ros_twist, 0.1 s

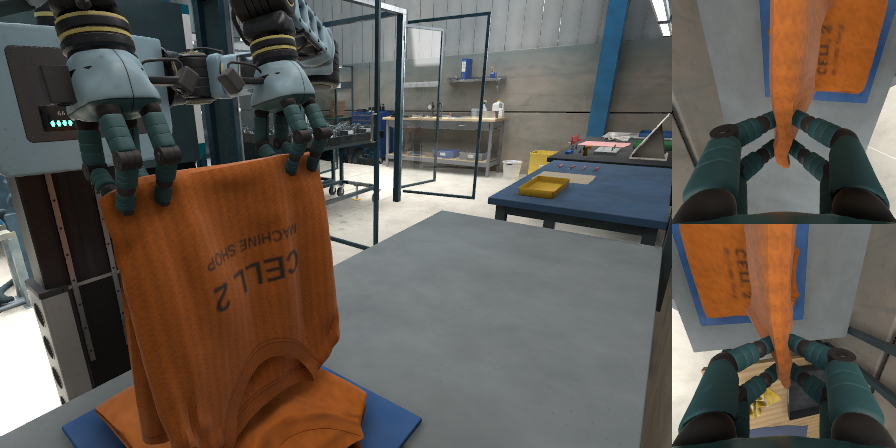R 510 -108 394, 20 0 -98, 98 1 20, 2, tips 17 -11 129, 19 7 128, -19 9 129, -19 -8 129. L 508 108 395, 20 0 -98, -98 0 -20, 2, tips 19 10 128, 19 -8 127, -19 -10 128, -19 9 128. Base. Camera 900 -274 486, -61 73 -31, 77 64 -2

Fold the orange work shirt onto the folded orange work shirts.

right_twist: {linear: {x: 0.092, y: -0.002, z: 0.001}, angular: {x: 0.02, y: -0.14, z: 0.00}}
right_gripper: {position: 0.000}
right_thumb: {thumb_x: 0.000, thumb_y: 0.000, thumb_z: 0.000}
right_index: {index_x: 0.000, index_y: 0.000, index_z: 0.000}
right_middle: {middle_x: 0.000, middle_y: 0.000, middle_z: 0.000}
right_ring: {ring_x: 0.000, ring_y: 0.000, ring_z: 0.000}
left_twist: {linear: {x: 0.095, y: -0.004, z: 0.000}, angular: {x: 0.02, y: -0.16, z: 0.01}}
left_gripper: {position: 0.000}
left_thumb: {thumb_x: 0.000, thumb_y: 0.000, thumb_z: 0.000}
left_index: {index_x: 0.000, index_y: 0.000, index_z: 0.000}
left_middle: {middle_x: 0.000, middle_y: 0.000, middle_z: 0.000}
left_ring: {ring_x: 0.000, ring_y: 0.000, ring_z: 0.000}
cmd_vel: {linear: {x: 0.000, y: 0.000}, angular: {z: 0.00}}
